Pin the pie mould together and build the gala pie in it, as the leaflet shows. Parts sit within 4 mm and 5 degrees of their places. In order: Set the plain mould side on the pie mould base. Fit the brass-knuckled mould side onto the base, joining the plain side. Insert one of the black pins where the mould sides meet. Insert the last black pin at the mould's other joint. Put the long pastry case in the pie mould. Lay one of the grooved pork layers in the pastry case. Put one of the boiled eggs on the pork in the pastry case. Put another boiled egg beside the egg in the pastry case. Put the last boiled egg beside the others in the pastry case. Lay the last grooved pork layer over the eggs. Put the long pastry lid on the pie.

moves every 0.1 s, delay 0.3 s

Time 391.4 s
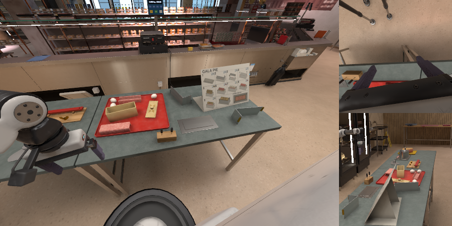C543 R436593286500600499407500463110e427550197

hold
B500498500
B500494500
B501489500
B502483500
B502477500
B502471500
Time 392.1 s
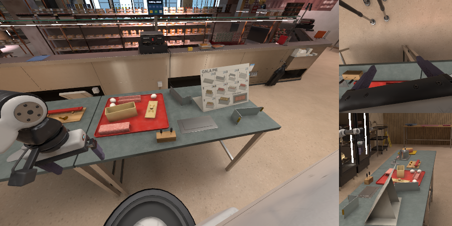C543 R436593286500600499407500463110e426549197

B502467500
B503463500
B503460500
B503458500
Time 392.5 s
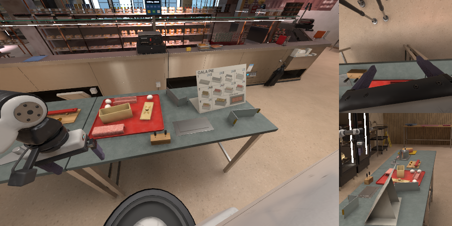C543 R436593286500600499407500463110e425550196

B503456500
B503456500
B503456500
B503457500
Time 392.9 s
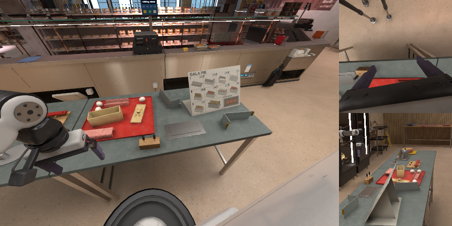C543 R436593286500600499407500463110e425550196

B504458500
B503461500
B503464500
B502468501
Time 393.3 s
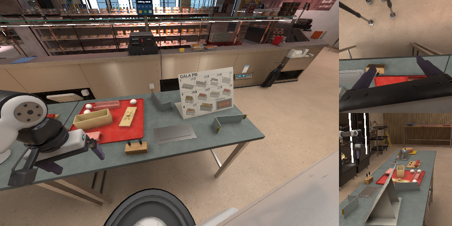C543 R436593286500600499407500463110e425549196

B502473501
B502478500
B501483499
B501489500
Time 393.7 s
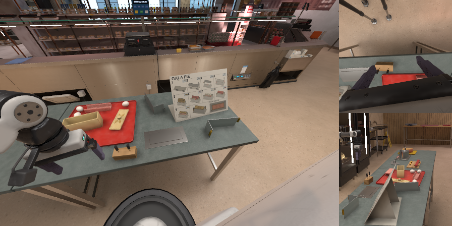C543 R436593286500600499407500463110e425549197

hold
hold
hold
hold
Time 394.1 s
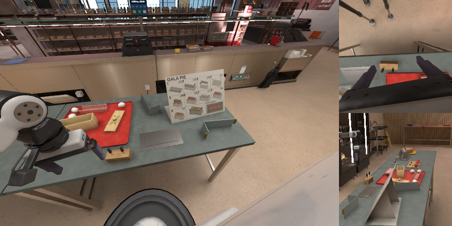C543 R436593286500600499407500463110e426549197

hold
hold
hold
R503502511500500500460
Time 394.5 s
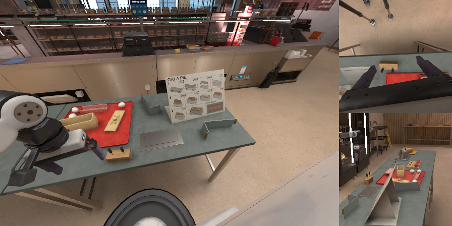C543 R436593286500600499407500463110e427549197

R506505524500500500460
R509509539500499500460
R511512550
R513513558501499500460e476502563
R514514562501499500460e478508569
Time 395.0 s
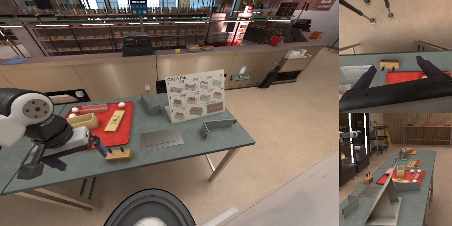C543 R437594290500600499407500463110e424548202

R514514563501499500462
R515514564
R515514564501499500500
R515515564
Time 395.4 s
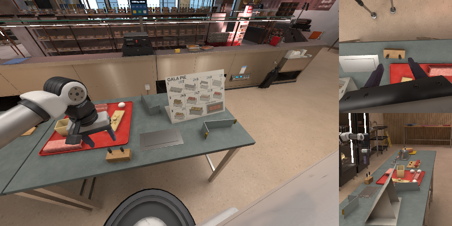C543 R442599312500600499408500461060e415548226

R514514564501499500500
R514514564501498500500
R514514564
R515514563
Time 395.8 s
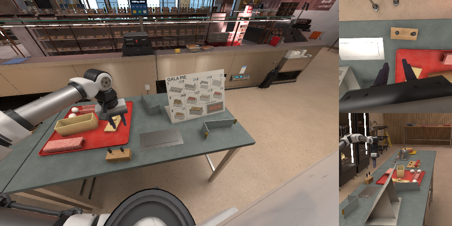C543 R448605338500600499408500460036e414549254

R515514564501499501500
R514514564
R514515564501499500500
R514515563
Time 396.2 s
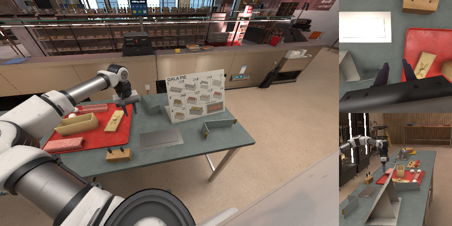C543 R454611364500600499409500459036e420552280

R513514559501499500500
R511512553
R509510541501499500500
R506507529
